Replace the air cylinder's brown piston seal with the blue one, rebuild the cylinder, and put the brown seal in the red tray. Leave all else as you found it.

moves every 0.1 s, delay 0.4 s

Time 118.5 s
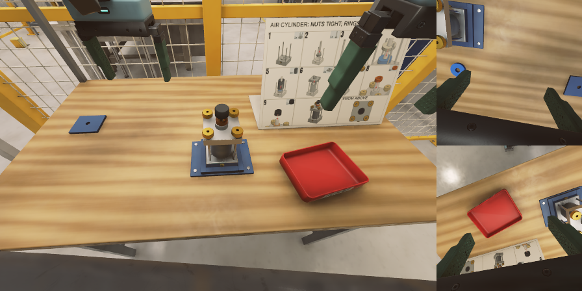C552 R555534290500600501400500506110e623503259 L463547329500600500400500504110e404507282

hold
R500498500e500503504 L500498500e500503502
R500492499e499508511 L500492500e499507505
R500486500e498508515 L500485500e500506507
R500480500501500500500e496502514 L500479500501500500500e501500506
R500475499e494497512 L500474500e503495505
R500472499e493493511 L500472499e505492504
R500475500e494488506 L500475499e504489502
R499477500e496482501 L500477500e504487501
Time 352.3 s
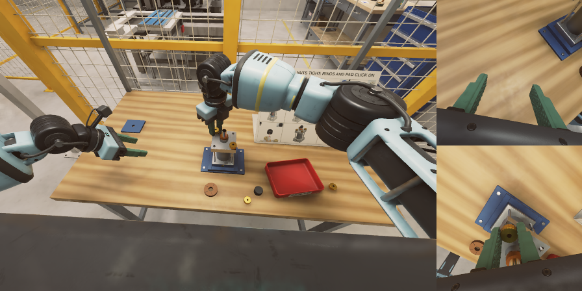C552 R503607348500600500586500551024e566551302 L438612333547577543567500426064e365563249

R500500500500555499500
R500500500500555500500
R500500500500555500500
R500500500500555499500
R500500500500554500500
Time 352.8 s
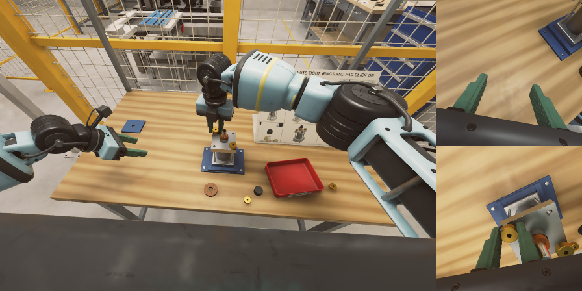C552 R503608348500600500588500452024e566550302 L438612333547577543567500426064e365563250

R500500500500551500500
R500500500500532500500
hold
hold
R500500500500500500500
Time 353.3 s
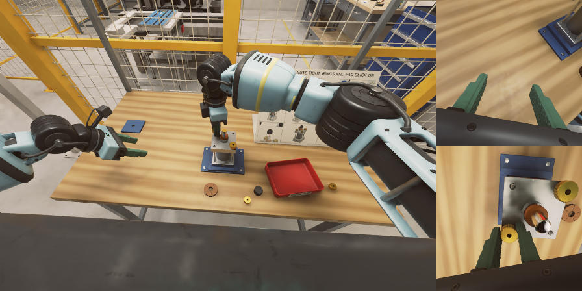C552 R503608348500600500503500400024e566551302 L438612333547577543567500426064e365563249

R500500500500496500510
R500500500500477500505
R500500500500456500500
R500500500500447500500
R500500500500446500500
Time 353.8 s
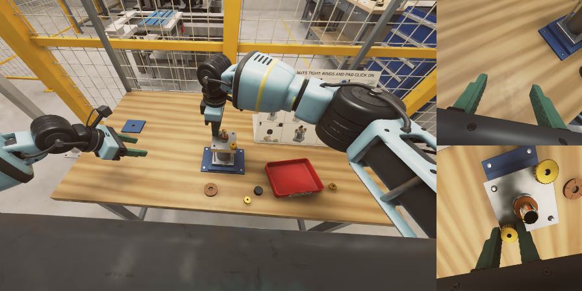C552 R503608348500600500485500401024e566551302 L438612333547577543567500426064e365563249

R499500500500445500500
R499500500500445500500
R500500500500446500500
R500500500500446500500
R500500500500445500500
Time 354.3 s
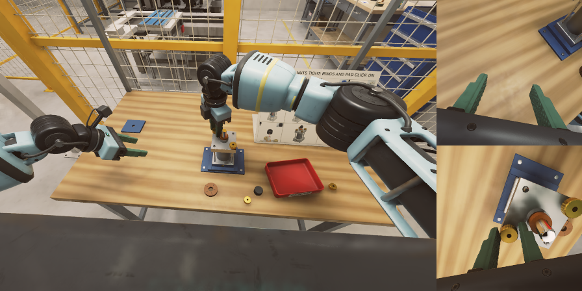C552 R503608348500600500565500424029e566551302 L438612333547577543567500426064e365563249

R500500500500445500500
R500500500500445500500
R500500500500445500500
R500500500500445500500
R500500500500446500500
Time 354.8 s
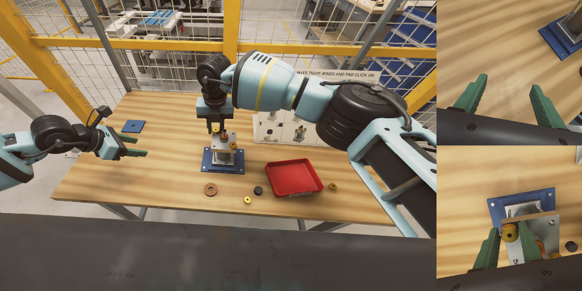C552 R503608348500600500598500519029e566550302 L438612333547577543567500426064e365563249

R500500500500446500500
R501500500500445500500
R501500500500445500500
R500500500499446500500
R500500500499446500500
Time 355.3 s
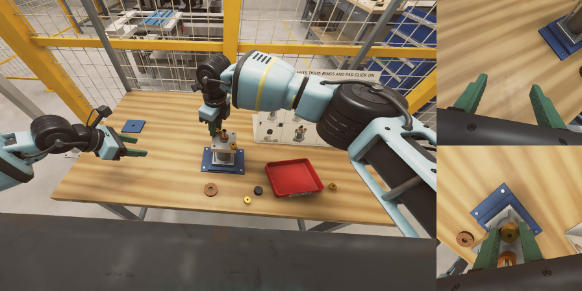C552 R503608348500600501533499594029e566550302 L438612333547577543567500426064e365563249

R500500500500445500500
R500500500500445500500
R500500500500445500500
R500500500500445500500
R500500500500446500500
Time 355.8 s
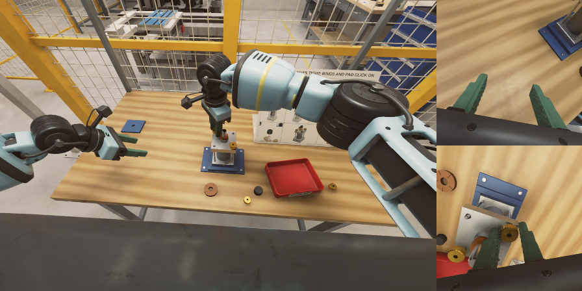C552 R503608348500600500435500576029e566549302 L438612333547577543567500426064e365563249

R500500500500446500500
R500500500500449500471
R500500500500469500500
R500500500500495500500
R500500500500523500500
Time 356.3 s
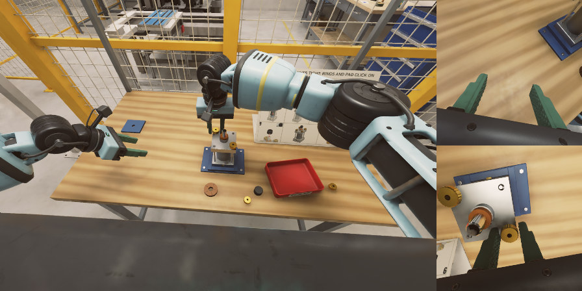C552 R503608348500600501402500481029e566549302 L438612333547577543567500426064e365563249

R500500500500545500500
R500500500500554500500
R500500500500555500500
R500500500500554500500
R500500500500554500500
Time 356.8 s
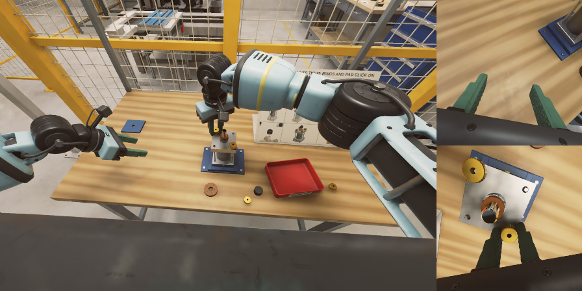C552 R503608348500600501405500469023e566549302 L438612333547577543567500426064e365563249

R500500500500555500500
R500500500500555500500
R500500500500555500500
R500500500500555500500
R500500500500555500500
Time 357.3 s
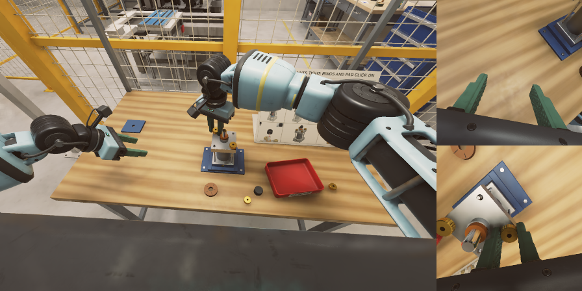C552 R503608348500600501425500567023e566550302 L438612333547577543567500426064e365563249

R500500500500555500500
R500500500500555500500
R500500500500555500500
R500500500500555500500
R500500500500555500500
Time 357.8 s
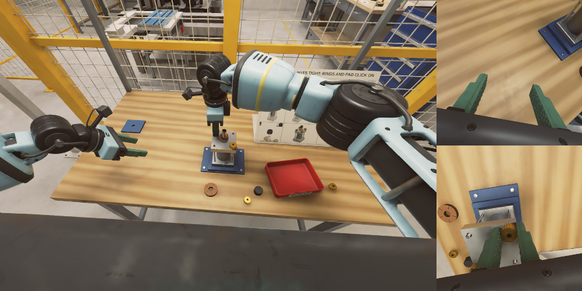C552 R503608348500600500521500598023e566550302 L438612333547577543567500426064e365563249

R500500500500555500500
R500500500500555500500
R500500500500556500500
R500500500500556500500
R499500500500556500500
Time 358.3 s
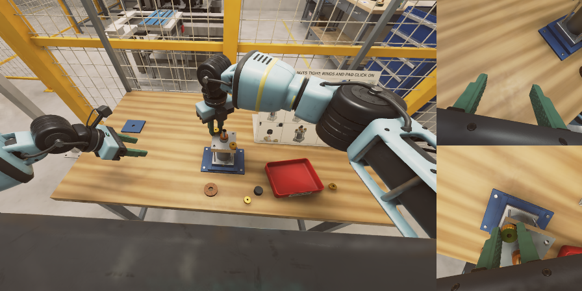C552 R503608348500600500595500531023e566551302 L438612333547577543567500426064e365563249

R499500500500557500500
R499500500500556500500
R499501500500555500500
R499501501500556500500
R500501501500553500500
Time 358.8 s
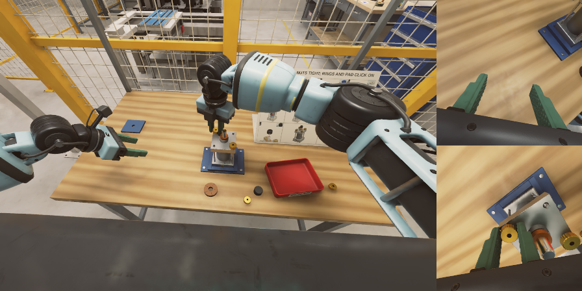C552 R504608348500600500575500434024e566551302 L438612333547577543567500426064e365563249

R500500500500533500500
hold
R500500500
hold
R500500500500501500510
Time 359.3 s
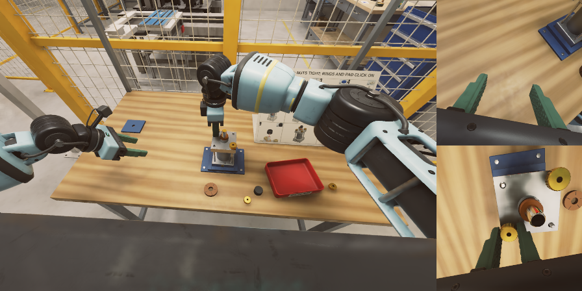C552 R503608348500600500488500401024e566552302 L438612333547577543567500426064e365563250

R500500500500501500507
hold
hold
hold
hold
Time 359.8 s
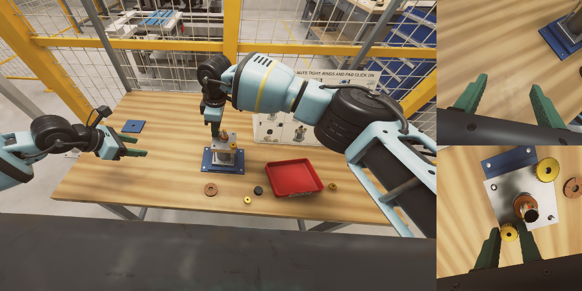C552 R503608348500600500483500401031e566552302 L438612333547577543567500426064e365563249

R500488500500491500500
R500475500500481500500
R500467500500473500500
R502466498500467500511
R507469488500461500500
R514476476500456499500
R519494465500451500500e536495498
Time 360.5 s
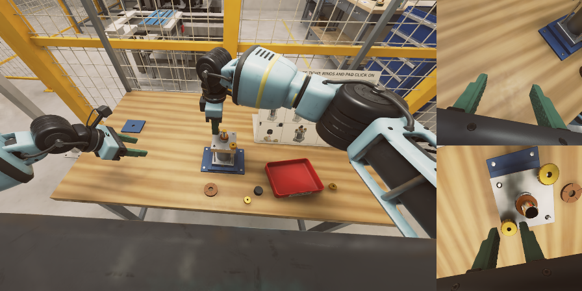C552 R503601348500600500502500400031e566547303 L438612333547577543567500426064e365563249

R522512459499449500500
R523523457499447500500
R522528459499446500500
R520532461499447500500
R519534463499448500500
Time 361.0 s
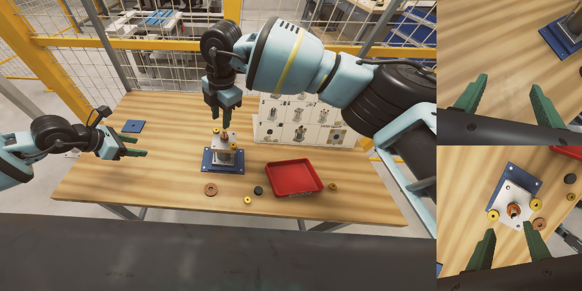C552 R510590336500600501575501434042e581543302 L438613333547577543567500426064e365563249

R518536464499450500500
R518537466500454500500
R517539468500459500500
R515540471499464500500e515515491
R512535477499470500500
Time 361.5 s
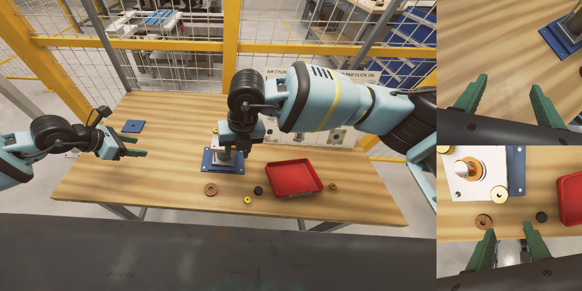C552 R521606314500600501596500529042e598553297 L438612333547577543567500426064e365563249

R508527484500477500500
R504515492500488500500
R502505497
hold
hold
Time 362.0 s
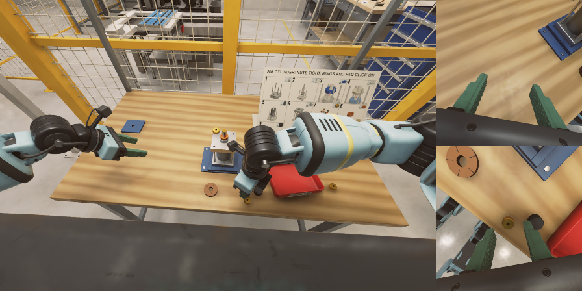C552 R529627299500600501555499584042e606561292 L438612333547577543567500426064e365563249

R499512501
R499523500
R500525499
R501519500
R500510500
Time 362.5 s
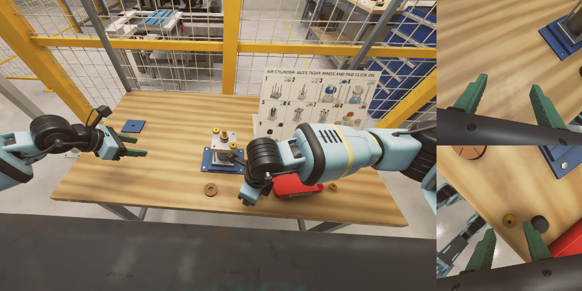C552 R530630298500600501550499587042e606563292 L438612333547577543567500426064e365563249

R500503500
hold
hold
hold
R500500500500500500460
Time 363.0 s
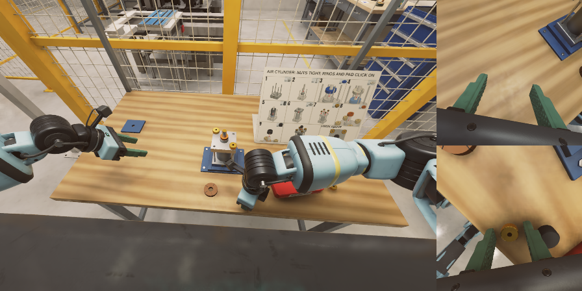C552 R530640298500600501550499587042e605568291 L438612333547577543567500426064e365563249

R500500500500500500460
R500500500500500500461
hold
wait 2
R500489500500491500500
R499477501500481500500
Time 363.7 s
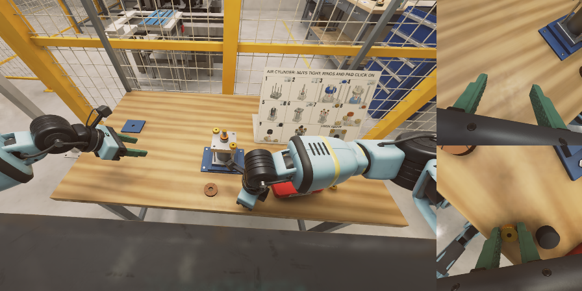C552 R530640298500600501550499587024e605568291 L438612333547577543567500426064e365563249

R496465506500473500500
R491458511499466500500
R485456518499459500500e486466512
R481458524500454500500
R479461526500452500500
R479465526500452500500
